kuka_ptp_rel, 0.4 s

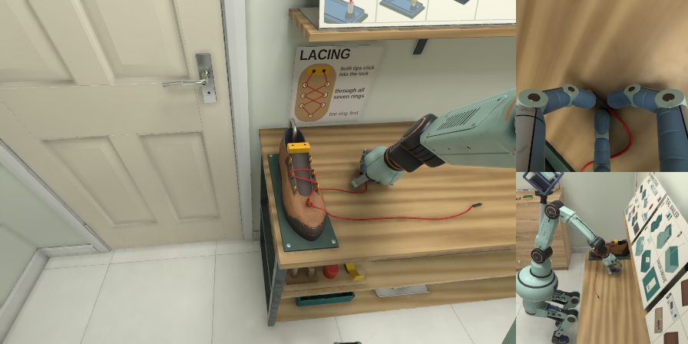R joints 20 6 112 33 25 134, 516 -137 825, 48 0 -88, -88 0 -48, 16, tips 0 -17 132, 14 7 132, -14 8 132. Torso joints 60. Base. Head -5 46. Camera 91 203 1305, 70 -6 -72, -8 -100 0

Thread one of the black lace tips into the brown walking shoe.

PTP_REL {A1 0.03, A2 -0.10, A3 0.03, A4 -0.03, A5 0.07, A6 0.03}
GRIP(5.7)
SET_thumb({thumb_x 0.0, thumb_y 6.4, thumb_z -0.1})
SET_index({index_x -5.7, index_y -3.4, index_z 0.0})
SET_middle({middle_x 5.1, middle_y -3.0, middle_z 0.1})
